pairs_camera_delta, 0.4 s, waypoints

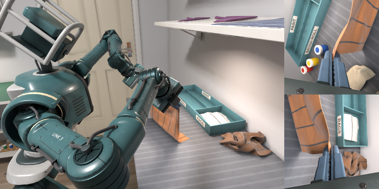R 131 42 692, 49 41 77, 62 -78 2, 2. L 30 -32 889, 68 56 47, -63 78 -3, 2. Base. Camera 498, -7 -92 -39

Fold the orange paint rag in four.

R: position x=-24 y=+35 z=+1 rotation rx=-3.5 ry=-2.7 rz=+7.0 grip=-2 | L: position x=-24 y=+34 z=+0 rotation rx=-3.7 ry=-2.7 rz=+7.0 grip=-2 | base forward=+0 left=+0 turn_left=+0.0
